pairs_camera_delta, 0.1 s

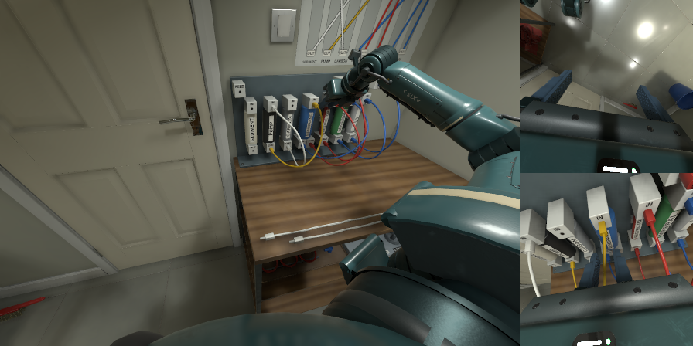R 234 -239 608, -19 7 98, 97 -13 19, 24. L -466 243 98, 0 79 62, -83 34 -43, 110. Base. Head -34 38. Camera 462, 0 -79 -61

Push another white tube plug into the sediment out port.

R: position x=+11 y=+51 z=-20 rotation rx=-0.3 ry=-0.1 rz=+0.0 | L: position x=+0 y=+0 z=+0 | base forward=+0 left=+0 turn_left=+0.0
